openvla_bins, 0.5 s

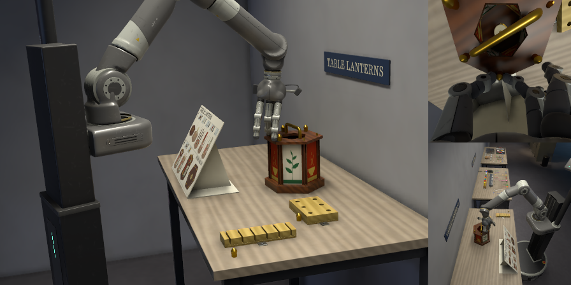R 194 -49 1910, -3 97 26, -25 24 -94, 11, tips 0 -18 176, 30 95 176, 0 15 177, -30 95 176. Base. Camera 614, -6 -97 -23

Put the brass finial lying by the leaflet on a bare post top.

128 128 128 128 128 128 29 128 117 131 128 128 128 128 142 133 128 128 128 128 128 128
